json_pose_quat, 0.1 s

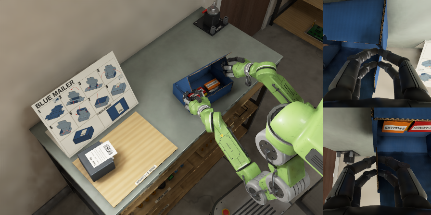R 570 -111 148, 82 1 -58, -2 100 -2, 0, tips 18 -7 144, 18 6 143, -18 6 143, -18 -7 144. L 556 117 108, 85 -27 -45, 25 96 -11, 0, tips 17 7 146, 18 -5 147, -18 -7 145, -18 10 146. Base. Camera -70 756 1338, 44 -33 -83, -60 -80 0
{"right": {"position": [0.570, -0.111, 0.148], "rotation": [0.460, -0.014, 0.888, -0.004], "gripper": 0.000, "thumb": [0.018, -0.007, 0.144], "index": [0.018, 0.006, 0.143], "middle": [-0.018, 0.006, 0.143], "ring": [-0.018, -0.007, 0.144]}, "left": {"position": [0.556, 0.117, 0.108], "rotation": [0.511, 0.082, 0.849, -0.111], "gripper": 0.000, "thumb": [0.017, 0.007, 0.146], "index": [0.018, -0.005, 0.147], "middle": [-0.018, -0.007, 0.145], "ring": [-0.018, 0.010, 0.146]}, "base": [0.000, 0.000, 0.000]}

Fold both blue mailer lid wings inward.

{"right": {"position": [0.570, -0.112, 0.147], "rotation": [0.461, -0.014, 0.887, -0.005], "thumb": [0.018, 0.008, 0.136], "index": [0.018, -0.016, 0.129], "middle": [-0.018, -0.021, 0.125], "ring": [-0.018, 0.017, 0.130]}, "left": {"position": [0.556, 0.118, 0.103], "rotation": [0.508, 0.087, 0.850, -0.107], "thumb": [0.018, -0.010, 0.136], "index": [0.018, 0.022, 0.129], "middle": [-0.018, 0.017, 0.131], "ring": [-0.018, -0.016, 0.131]}}
